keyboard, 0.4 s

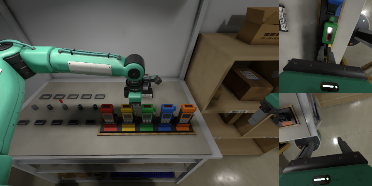R 456 353 234, 1 100 0, 100 -1 1, 80. L -17 403 341, 0 100 0, 1 0 -100, 10. Base. Camera 572, 0 68 74, 100 0 0

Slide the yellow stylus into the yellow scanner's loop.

L> f13 z12
